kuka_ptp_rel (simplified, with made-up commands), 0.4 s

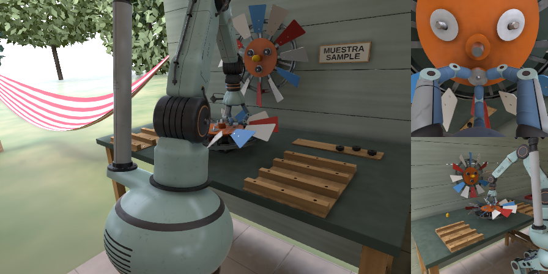R joints -20 15 109 -4 46 23, 405 154 96, 0 1 -100, 100 -1 0, 31, tips 0 -25 133, 19 10 131, -21 11 132. Torso joints 200. Base. Camera -472 -474 390, 70 64 -31, 66 -75 -6

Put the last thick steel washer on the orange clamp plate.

PTP_REL {A1 0.10, A2 1.00, A3 0.57, A4 -0.10, A5 -1.57, A6 0.06}
GRIP(16.1)
SET_index({index_x 1.0, index_y 0.0, index_z 1.0})
